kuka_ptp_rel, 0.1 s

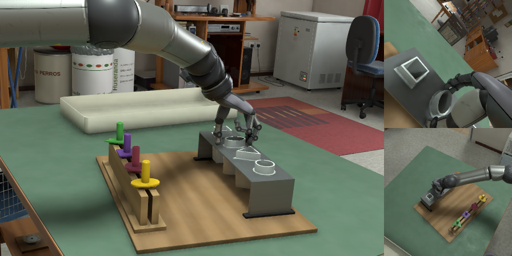R joints 98 17 63 68 -109 -50 65, 653 -24 95, -1 -1 -100, 100 -1 -1, 55, tips 13 5 105, 20 73 105, 5 73 105, -8 34 55. Torso joints 783. Base. Camera 223 -959 432, 32 90 -30, 95 -32 6

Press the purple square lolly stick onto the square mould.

PTP_REL {A1 2.06, A2 1.60, A3 0.08, A4 3.49, A5 0.38, A6 -0.93, A7 0.29}
GRIP(55.5)
